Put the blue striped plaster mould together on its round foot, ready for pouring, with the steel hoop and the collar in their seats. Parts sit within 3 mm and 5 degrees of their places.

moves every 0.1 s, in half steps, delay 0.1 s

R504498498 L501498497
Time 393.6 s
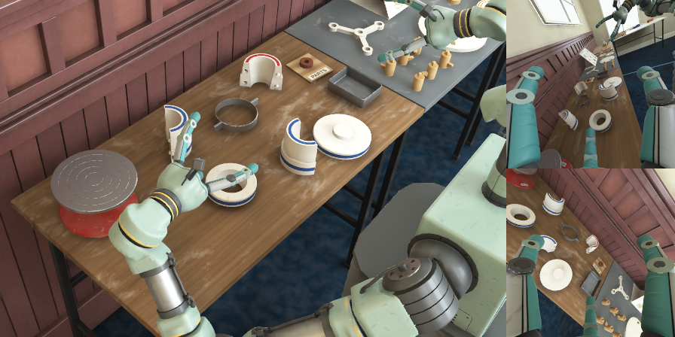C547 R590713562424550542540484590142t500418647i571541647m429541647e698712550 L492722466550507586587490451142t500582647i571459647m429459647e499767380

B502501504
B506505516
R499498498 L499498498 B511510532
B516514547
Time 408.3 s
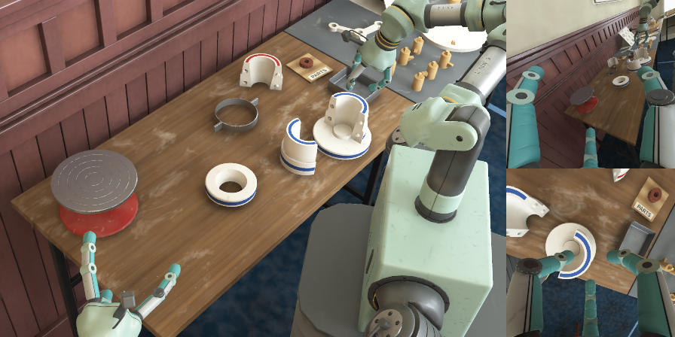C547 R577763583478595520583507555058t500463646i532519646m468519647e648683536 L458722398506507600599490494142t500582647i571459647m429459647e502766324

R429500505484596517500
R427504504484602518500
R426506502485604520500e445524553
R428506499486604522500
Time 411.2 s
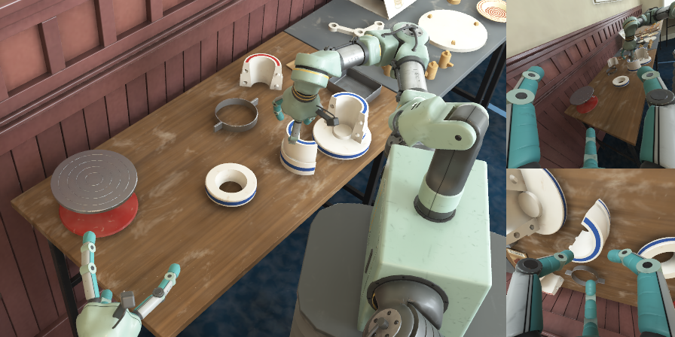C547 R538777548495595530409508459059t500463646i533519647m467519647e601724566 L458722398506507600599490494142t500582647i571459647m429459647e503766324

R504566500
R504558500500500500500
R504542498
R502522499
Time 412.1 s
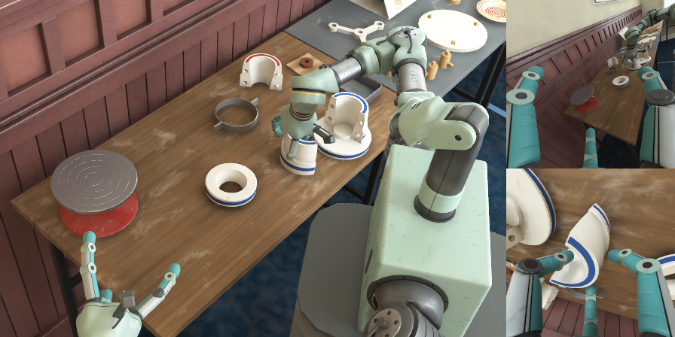C547 R538788548495595530409509459059t500463646i532519647m467519647e601727566 L458722398506507600599490494142t500582647i571459647m429459647e503766324

Rt500505500
Rt500506500i495497500m505497500
Rt500506500i495497500m505497500
Rt500505500i495497500m505497500
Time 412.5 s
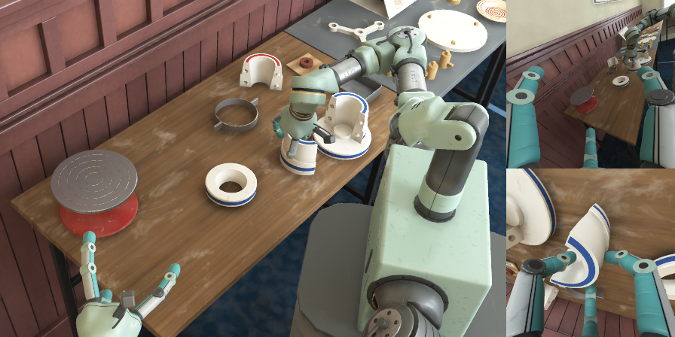C547 R538788548495595530409509459046t500469647i527516647m473516647e601727566 L458722398506507600599490494142t500582647i571459647m429459647e503766324

Rt500506500i500499500m505497500
Rt500506500m501500500
Rt500505500
Rt500506499
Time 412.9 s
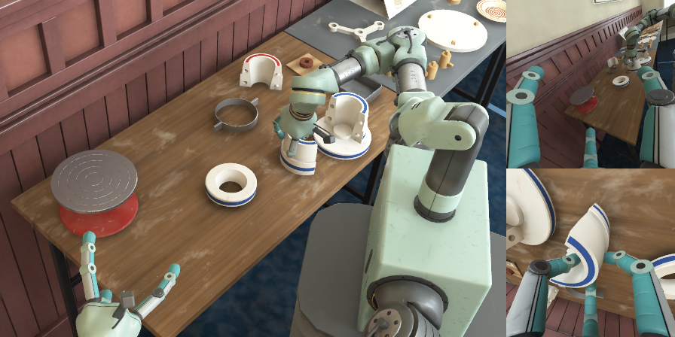C547 R538788548495595530409508459038t500476647i526515647m476514647e601727566 L458722398506507600599490494142t500582647i571459647m429459647e503766324

Rt500506500
Rt500505500
Rt500504500
Rt500505500
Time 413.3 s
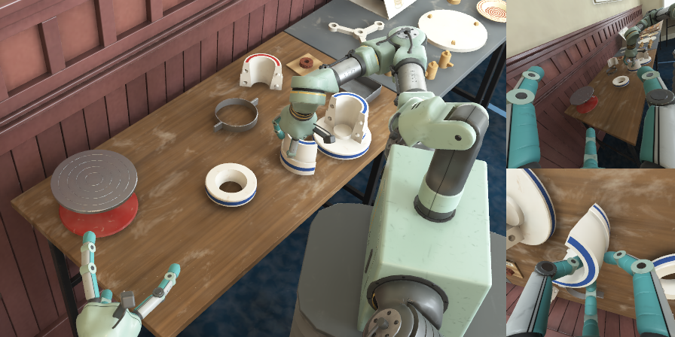C547 R538788548495595530409509459034t500484647i526515647m476515647e601726566 L458722398506507600599490494142t500582647i571459647m429459647e503766324

Rt500505500
Rt500503499i494497498m506496498
Rt500509495i485491494m515490494
Rt500515491i477486489m523486488
R503494501t500517490i478485489m522485488
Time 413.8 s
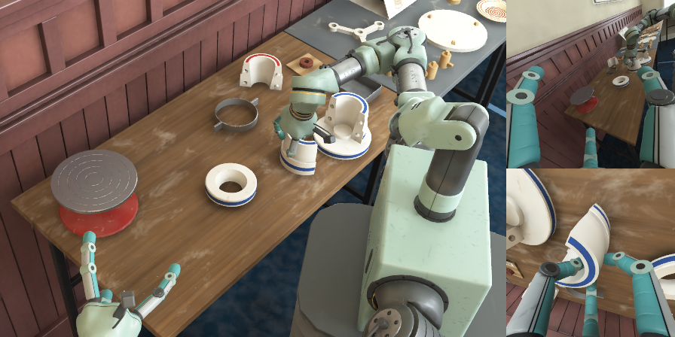C547 R538788548495595530409508459025t500485646i519515645m482514646e601727566 L458722398506507600599490494142t500582647i571459647m429459647e503766324

R502472504t500518489i485486491m517486489
R500450513500498500500t500519489i491486493m511486492
R489434547502490499500t500519489i493486494m509486493
R481432582502480499500i494485494m508485493
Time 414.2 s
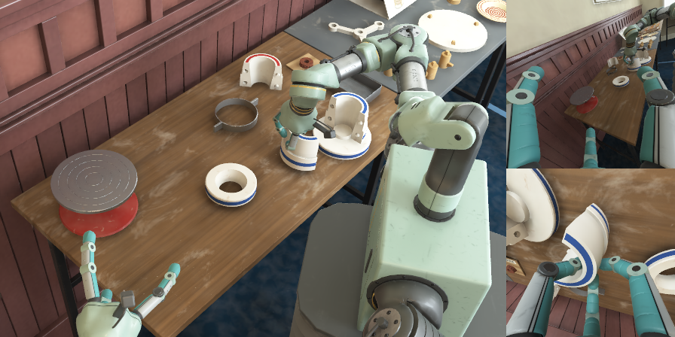C547 R538782551495595530410509457020t500484647i514513644m486513644e602723566 L458722398506507600599490494142t500582647i571459647m429459647e503766324

R477442606500472500500
R482456606500470500500i495484494m507484493
R505466566501470502500m506484494e539448488
R534472515503470501500i496485495m505484494
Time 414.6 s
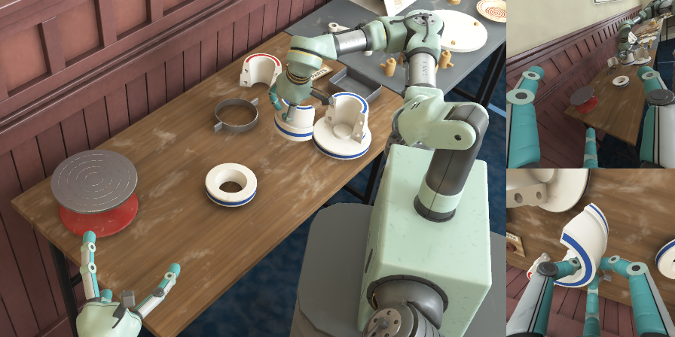C547 R535774568489595528420509441020t500483647i515512644m487512644e609713565 L458722399506507600599490494142t500582647i571459647m429459647e503766324

R567472459503472501500
R588474425502474499500t500521488i497485495m504484495
R605480419500476500500
R613490435500478500500t500522488i498485496m503483495
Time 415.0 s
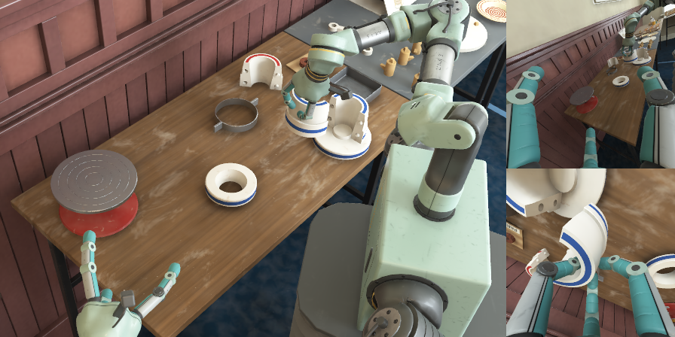C547 R547771559485595527429509430020t500482647i515511644m486511644e623698558 L458722398506507600599490494142t500582647i571459647m429459647e503766324

R609506482500484500500
R594518522i500484496m502483495
R564526536
R536526525499498498500
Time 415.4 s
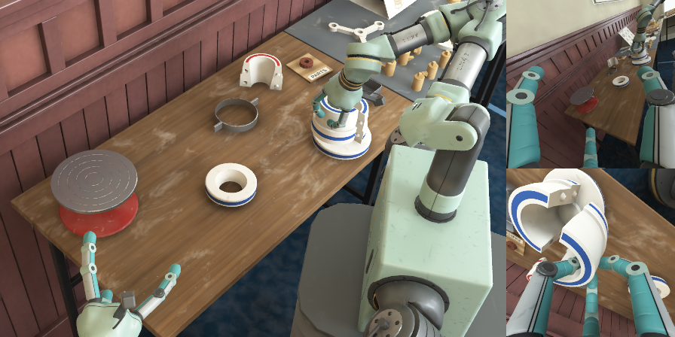C547 R563774559483595526434509425020t500482647i515511644m486511644e638690548 L458722398506507600599490494142t500582647i571459647m429459647e503766324

R513518509
R505506502
hold
Rt500523487i500485496
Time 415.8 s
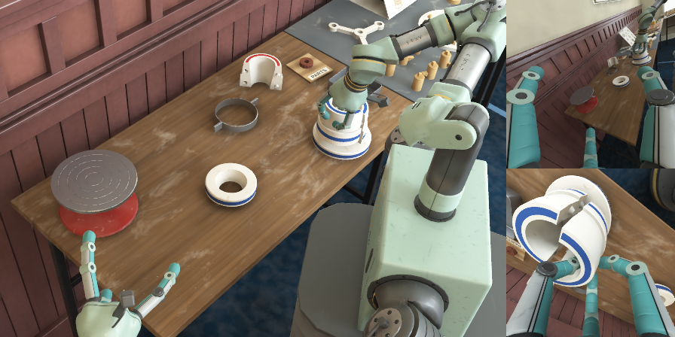C547 R565777561483595525435509425020t500482647i515511644m486511644e639691547 L458722398506507600599490494142t500582647i571459647m429459647e503766324

hold
R504496498
R505510502502504499500
R510524506
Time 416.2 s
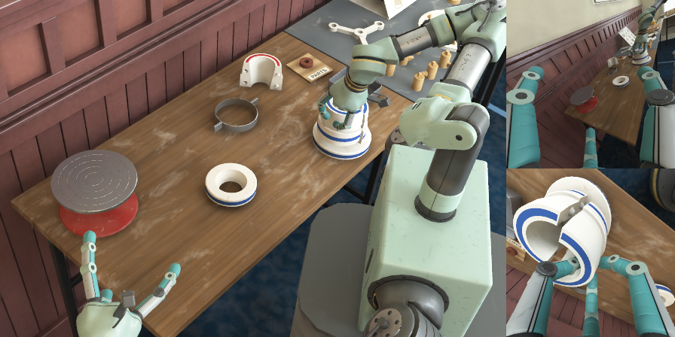C547 R565778561484595526435509425020t500482647i515511644m486511644e638691548 L458722398506507600599490494142t500582647i571459647m429459647e503766324

R513524509500504500500
R515514513
R514506511500502500500t500524486m502484495
R511502508
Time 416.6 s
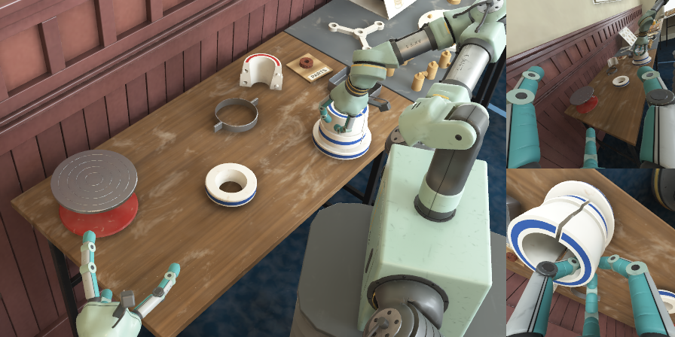C547 R567782563484595526433509426020t500482647i515511644m486511644e639692548 L458722398506507600599490494142t500582647i571459647m429459647e503766324

R505500502
hold
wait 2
R502498499t500513494i499496499m503495498
Rt500501500i500500501m501500500
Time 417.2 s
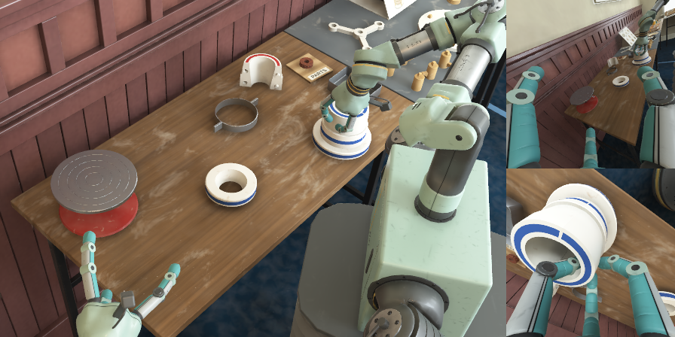C547 R568782564484595526433509426022t500481647i515512644m486512644e639692548 L458722398506507600599490494142t500582647i571459647m429459647e503766324

Rt500498500i501501500m499501500
Rt500497500i503501500m497500500
Rt500496500i504501500m496501500
Rt500490499i509504501m491503501
Rt500482499i517508502m483508502
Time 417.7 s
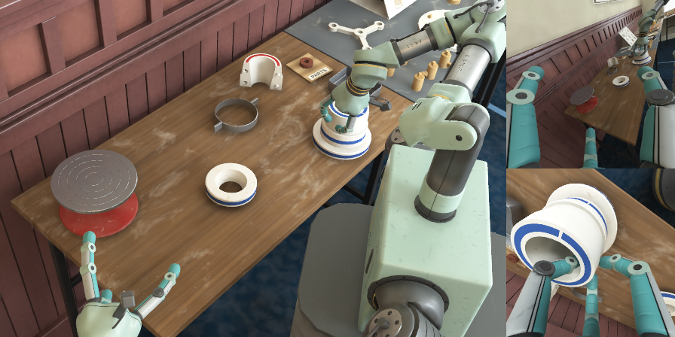C547 R568782564484595526433509426035t500473647i521514645m480514645e639692548 L458722398506507600599490494142t500582647i571459647m429459647e503766324

Rt500481499i518509502m482508502
Rt500488500i512506501
hold
R501492497t500497500i503501500m496502500
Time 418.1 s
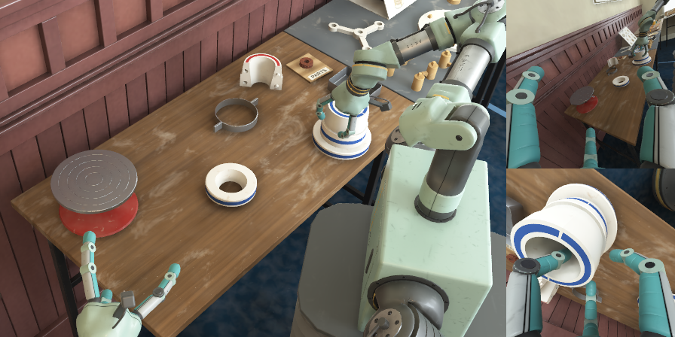C547 R568782564484595526433509426066t500458647i535521646m465521647e639692548 L458722398506507600599490494142t500582647i571459647m429459647e503766324

R501474497t500490500i510505500m490505500
R502448499t500482500i516509500m483509500
R495418503500498500500t500476500i522512500m478512500
R483400506502496499500t500480500i520511500m480511500
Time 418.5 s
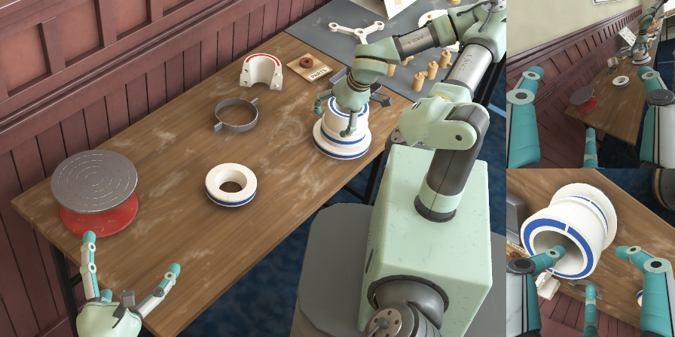C547 R567775564484595526433509426100t500441647i550529647m450529647e640689545 L458722398506507600599490494142t500582647i571459647m429459647e503766324

R449414520504490498500t500486500
R418442532505482496500
R394478542504476494500
R383502547504476494500
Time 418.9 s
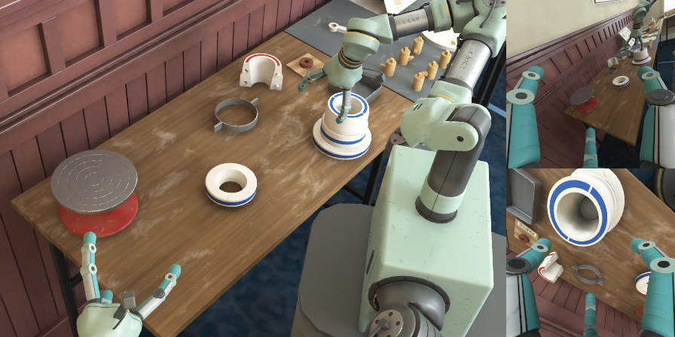C547 R553764570485595526442513420128t500427647i563536647m437536647e632687550 L458722398506507600599490495142t500582647i571459647m429459647e503766324

R382514549503474492500
R385516548500476491500
R411512536497480493500
R439510525495488494500e437572534
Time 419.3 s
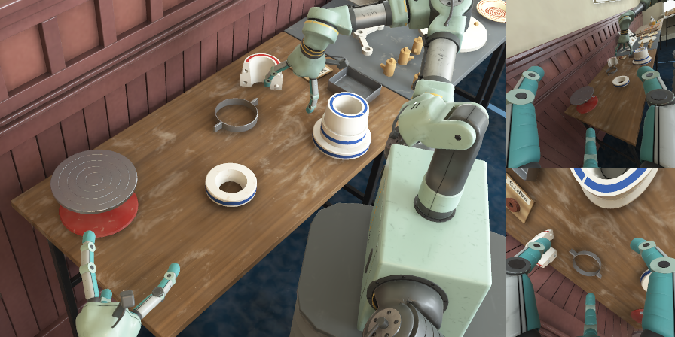C547 R535767577486596524453515413129t500427647i563536647m437536647e613698561 L458722398506507600599490495142t500582647i571459647m429459647e503766324

R459504515496490495500
R467502514496492495500
R468502513496492497500e456542514
R469504515496494495500e458516509
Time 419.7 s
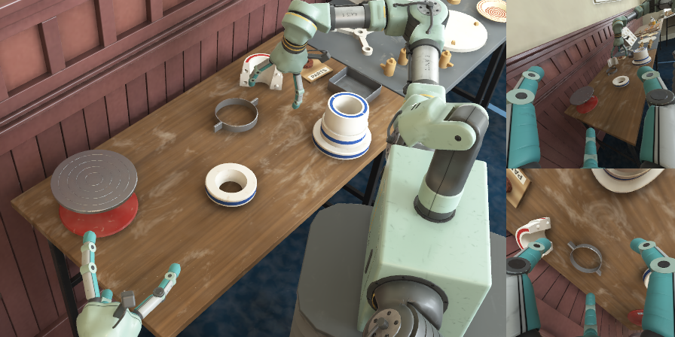C547 R528768580488597520459513410129t500427647i563536647m437536647e606708565 L458722398506507600599490494142t500582647i571459647m429459647e503767324

R466504516496492495500
R458506518492490493500
R447506519489488492500e415428489
R441508521489488492500e397428484
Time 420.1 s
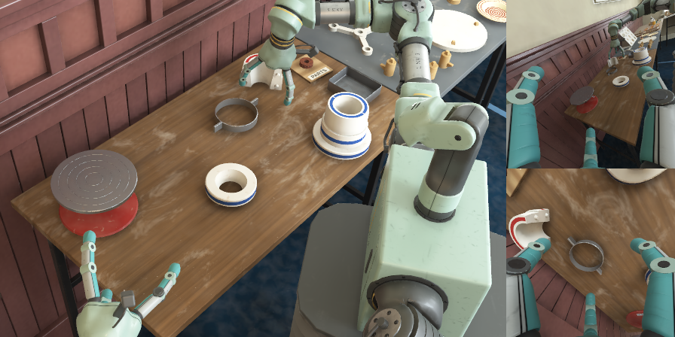C547 R521769583492599515464511407129t500427647i563536647m437536647e595702565 L458722398506507600599490494142t500582647i571459647m429459647e503766324

R436516524487486491500e386440479
R425538529483484488500e354464472
R422562531481482489500e339494468
R434584525485484492500e357528473
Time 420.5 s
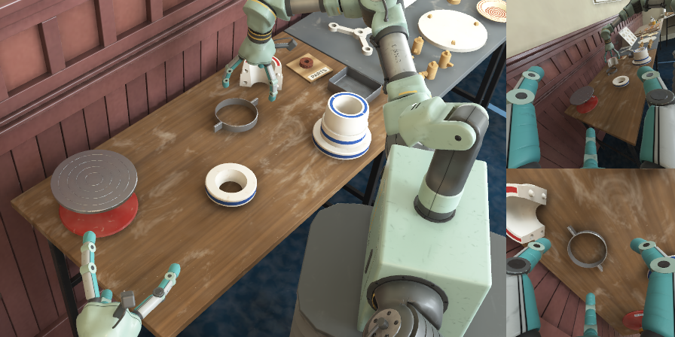C547 R509775588498600505473504404129t500427647i563536647m437536647e572694560 L458722398506507600599490495142t500582647i571459647m429459647e503766324

R457588516489490496500
R481572507
R496546502
R504520498
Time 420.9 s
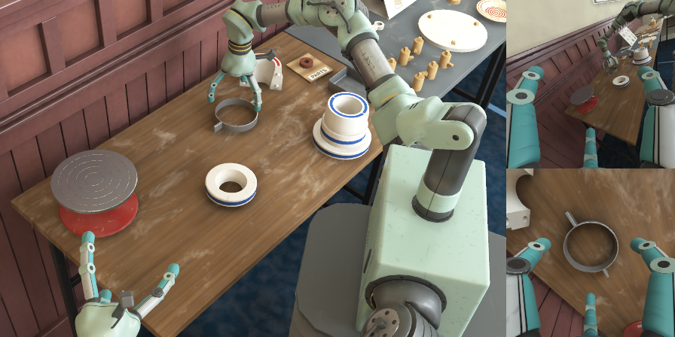C547 R502789591500600500478500402129t500427647i563536647m437536647e559701559 L458722398506507600599490494142t500582647i571459647m429459647e503767324

hold
hold
hold
hold
R502514499t500496500i504502500m496503500
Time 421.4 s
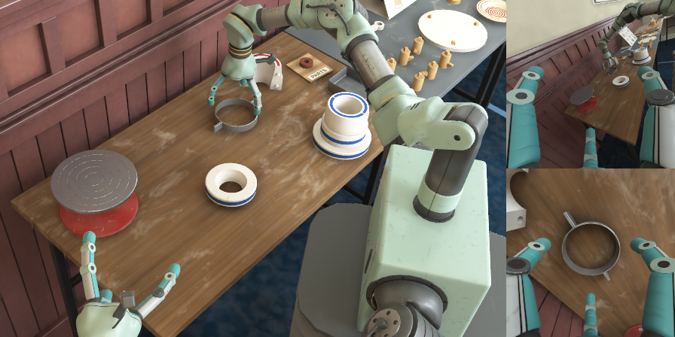C547 R503790590500600500478500403129t500427647i563536647m437536647e559702559 L458722398506507600599490494142t500582647i571459647m429459647e503766324

R502534499500498500500
R501550497
R502558495e459522488
R501554493499498498500e440504471
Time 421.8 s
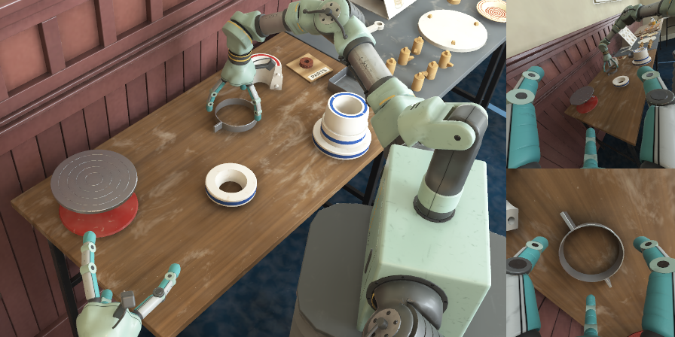C547 R503799590500600499479499402138t500423647i567538647m433539647e557705558 L458722398506507600599490494142t500582647i571459647m429459647e503766324

R503538496500500500500e422490462
R501516502503500501500e439486465
R502502504e463492478
hold
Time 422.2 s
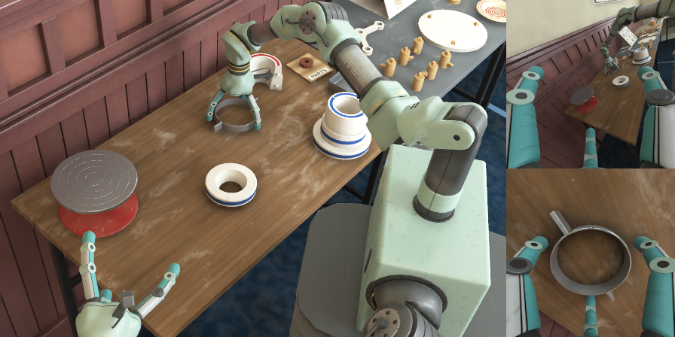C547 R502803591500600500479500402138t500423647i567538647m433539647e547703553 L458722398506507600599490494142t500582647i571459647m429459647e503766324

hold
hold
hold
hold
hold
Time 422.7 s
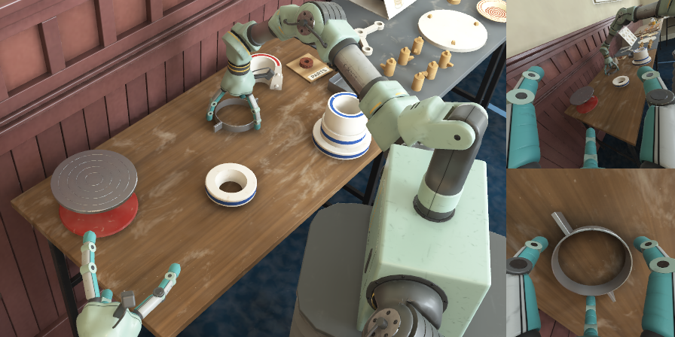C547 R502803591500600500479500402138t500423647i567538647m433539647e546703553 L458722398506507600599490494142t500582647i571459647m429459647e503766324

R503500492
hold
hold
hold
Rt500503500i498499500m501499500
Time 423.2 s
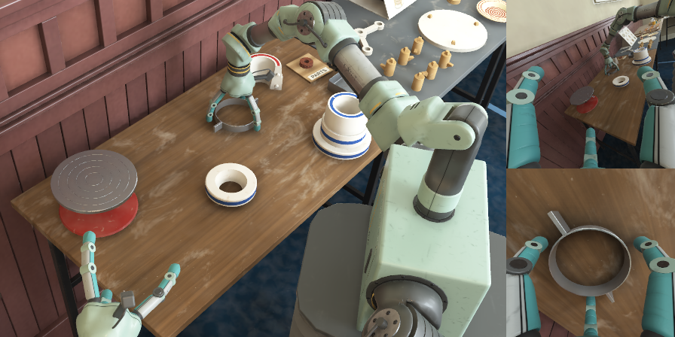C547 R503804590500600500479500402138t500423647i567538647m433539647e546703553 L458722398506507600599490494142t500582647i571459647m429459647e503766324

Rt500511500i490495500m509495500
Rt500512500i490494500m510494500
Ri490494500m509495500
Rt500502500i490494500m509495500
Rt500496500i496498500m503498500
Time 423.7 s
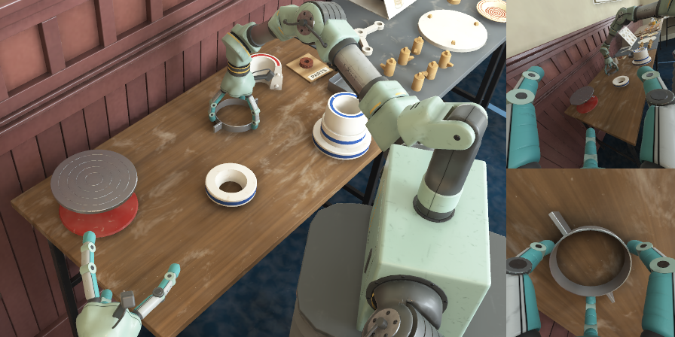C547 R503804590500600500479500402116t500434647i557533647m443533647e546703553 L458722398506507600599490494142t500582647i571459647m429459647e503766324

Rt500511502i479488501m520488501
Rt500528501i463479496m537480496
Rt500536499i455475492m545475492
R501478497i456475491
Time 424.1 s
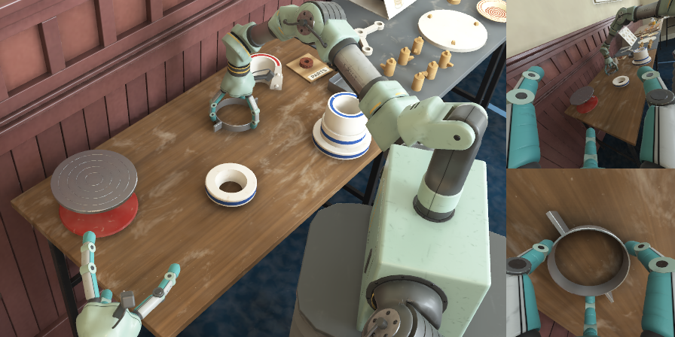C547 R503804590500600501479501402112t500433648i554531647m445531647e546702553 L458722398506507600599490494142t500582647i571459647m429459647e503766324

R501454497
R505416496
R511386495
R531374490
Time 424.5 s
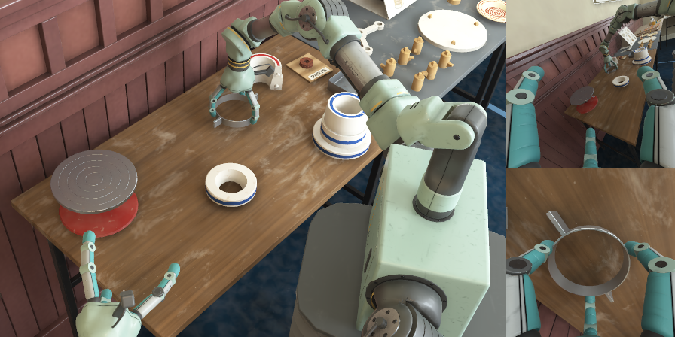C547 R503795590500600500479500402112t500434648i554531647m445531647e549694552 L458722398506507600599490494142t500582647i571459647m429459647e503766324

R553378486
R584400480
R607424474i457474491m544474491
R623448470499498498500
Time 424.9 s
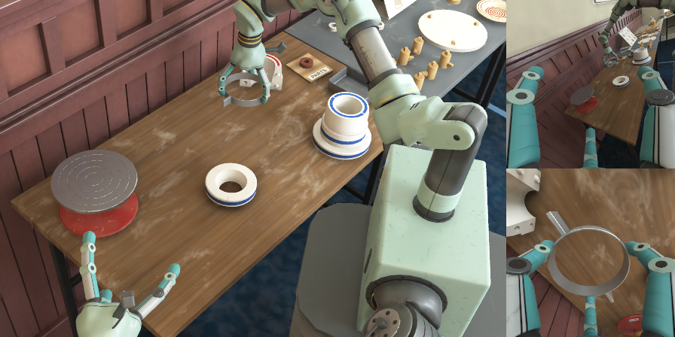C547 R515774587500600501479501402112t500434648i554531647m445531647e563677550 L458722398506507600599490494142t500582647i571459647m429459647e503766324

R631462469
R633468468e596442483
R633470468e595446477
R633470468i458473491e593450472
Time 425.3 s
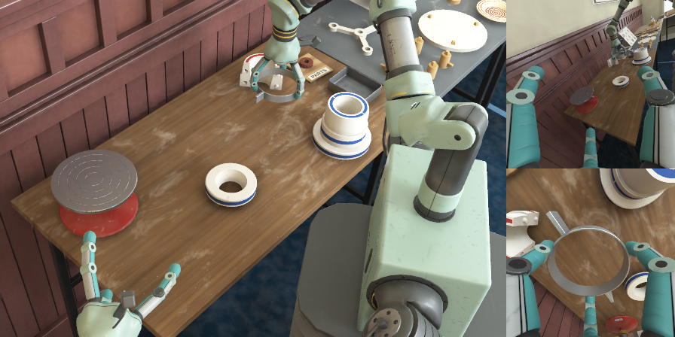C547 R537769582500600500480500402112t500434648i554531647m445531647e582666547 L458722398506507600599490494142t500582647i571459647m429459647e503766324

R633470468499498498500e593454467
R633470468m543473491e592458461
R631472469e590462457
R621486471e580474462
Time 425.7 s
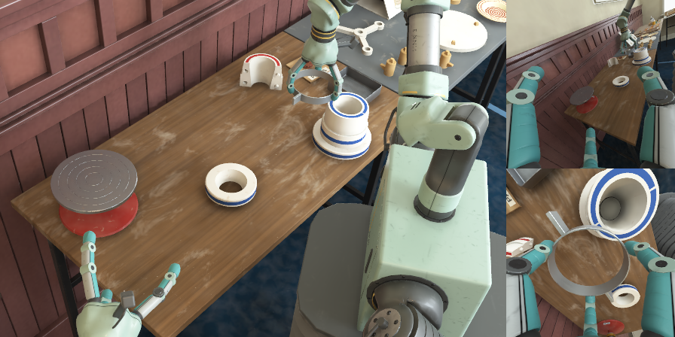C547 R558765577500600500481500402112t500433648i554530647m445531647e600658541 L458722398506507600599490494142t500582647i571459647m429459647e503767324

R607502474e564484472
R575520480e536498492
R540528490e510508506
R514524496e494510512
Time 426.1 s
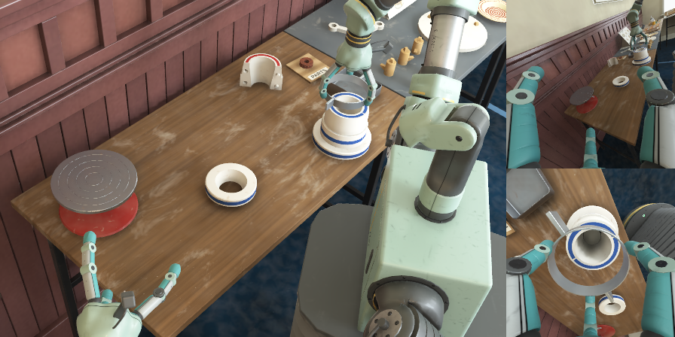C547 R575766573500600500480500402112t500433648i554530647m445531647e609657538 L458722398506507600599490494142t500582647i571459647m429459647e503766324

R502512499500498500500e491506509
hold
Ri458473491m542472491
hold
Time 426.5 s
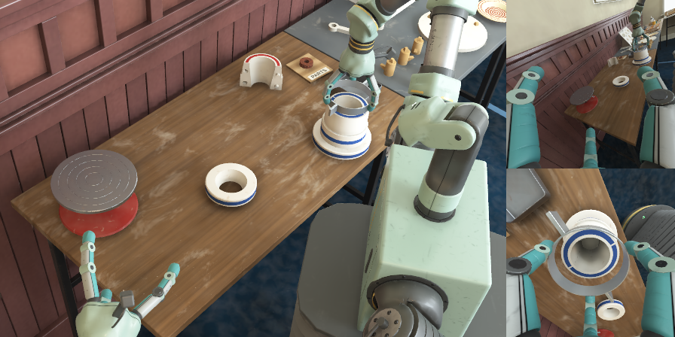C547 R575769573500600500481500402112t500433648i554530647m445531647e608657538 L458722398506507600599490494142t500582647i571459647m429459647e503766324

hold
hold
R502496499
R501494502
Ri459472491
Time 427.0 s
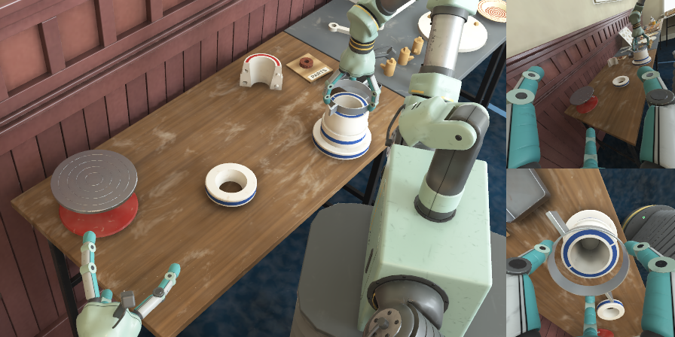C547 R575769573500600500481500402112t500433648i554530647m445530647e608657539 L458722398506507600599490494142t500582647i571459647m429459647e503766324

hold
R502496499
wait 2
R505510496500502500500
R506522493i459472491m541471491
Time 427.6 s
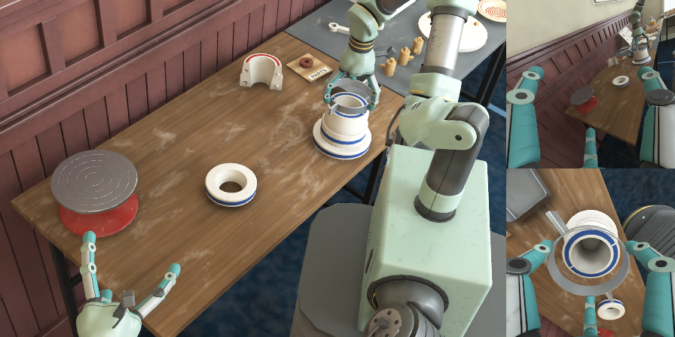C547 R575769573500600500481500402112t500433648i555530647m445530647e608658539 L458722398506507600599490494142t500582647i571459647m429459647e503766324

R505532491
R502532495
R501534497
R501538497
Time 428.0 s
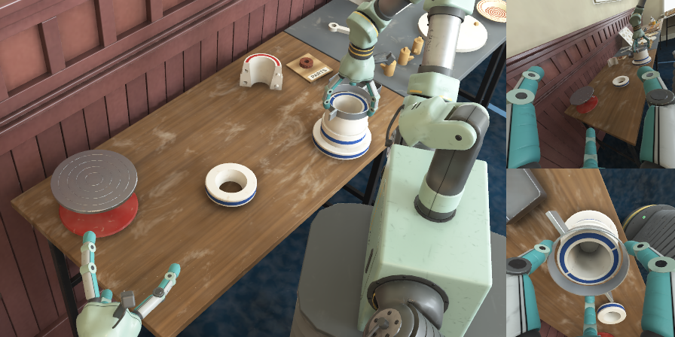C547 R575774573500600500480500402112t500433648i554530647m445530647e606660542 L458722398506507600599490494142t500582647i571459647m429459647e503766324

R501542497
R502550499
R502552499
R503546501
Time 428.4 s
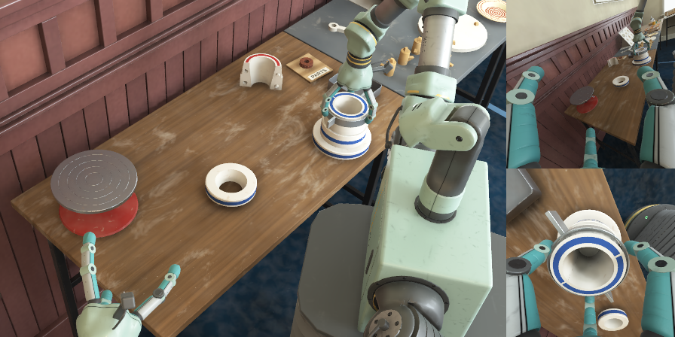C547 R575781572500600500480500402112t500432647i555529647m445530647e602664546 L458722398506507600599490494142t500582647i571459647m429459647e503766324

R502536499
R502528499t500534499i460472491m541472492
R503520496
hold
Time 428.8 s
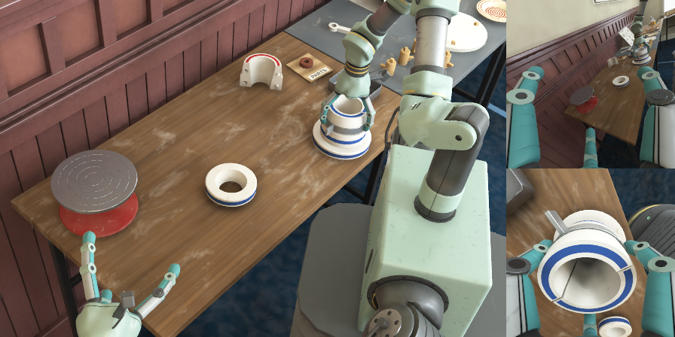C547 R575787573500600501480501402112t500432647i555529647m445530647e601667548 L458722398506507600599490494142t500582647i571459647m429459647e503766324

Rt500536499m540472492
hold
hold
Rt500527502i470479497m531479497
R504508500t500509502i490493501m511493501
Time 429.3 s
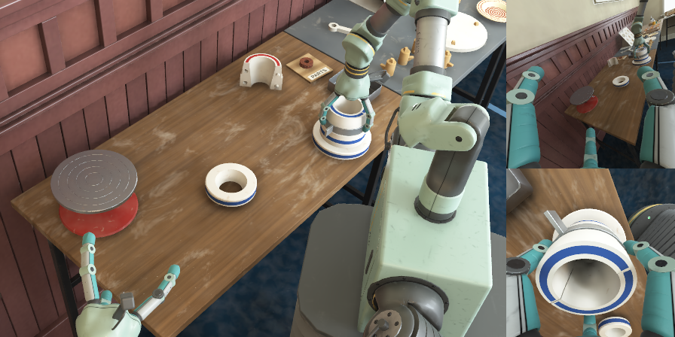C547 R575787572500600501481501402112t500431647i555528647m445529647e601667548 L458722398506507600599490494142t500582647i571459647m429459647e503766324

R504506500t500499500i501500500m499500500
Rt500498500i502501500m498501500
R503504501t500498500i503501500m497501500
Rt500497500i503502501m497502501
Rt500491499i511508500m490507500
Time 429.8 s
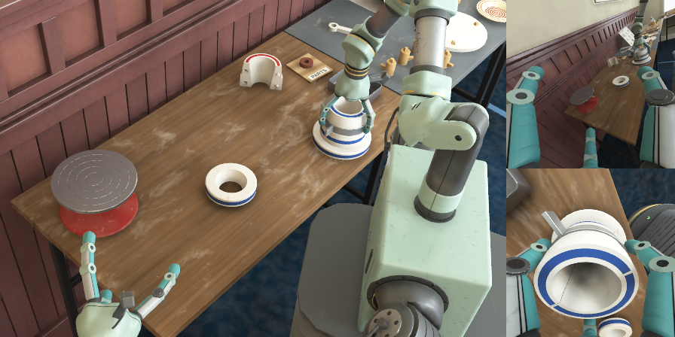C547 R575788573500600500480500402119t500428647i557530647m441531647e600667549 L458722398506507600599490494142t500582647i571459647m429459647e503766324

Ri511509500m489509500
Rm493507499
Rt500499500
Ri501501500
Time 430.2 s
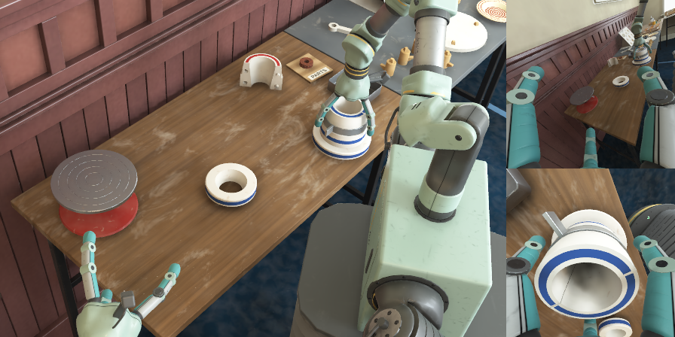C547 R575788573500600500480500402142t500419646i569539647m431539647e600667549 L458722398506507600599490494142t500582647i571459647m429459647e503766324

R501494497t500499501i501502500m499501500
R503472496i502502500m498501500
R503442496m498501500
R501406497
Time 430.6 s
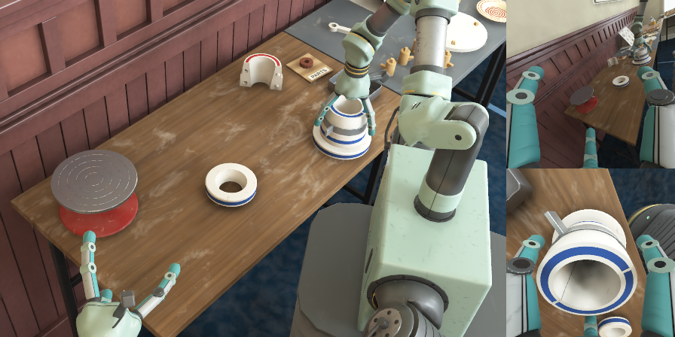C547 R575784573500600500480500402142t500418647i571541647m429541647e602665546 L458722398506507600599490494142t500582647i571459647m429459647e503766324

R497382495501500502500
R481376483504502505500e535438430
R458388467509502509500e535448435
R430430445515504513500e521468457
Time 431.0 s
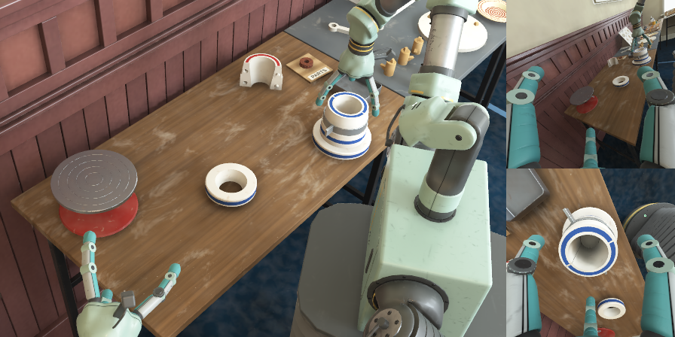C547 R572764570498600503480502402142t500418647i571541647m429541646e609654535 L458722398506507600599490494142t500582647i571459647m429459647e503766324

R410474432518504516500e498484481
R400510425518506518500e466494503
R399528426516504519500e438498514
R398536425512504516500e422510526
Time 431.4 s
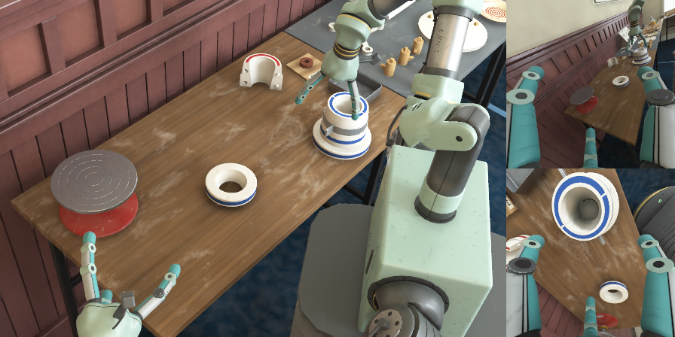C547 R555763559489598514477511403142t500418647i571541647m429541646e605652533 L458722398506507600599490494142t500582647i571459647m429459647e503766324

R395540419507506514500e421530544
R393540420503506512500e430558567
R392538421502506510500e429582580
R392536425499506507500e408580568
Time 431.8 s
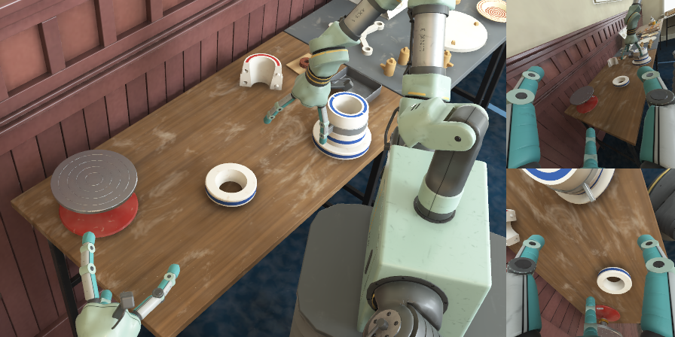C547 R536770545484597518474513404142t500418647i571541647m429541647e592659542 L458722398506507600599490494142t500582647i571459647m429459647e503766324

R391536428495506504500e387570547
R390536426491506500500e373562527
R391538423487504495500
R393542424484504494500e372562501
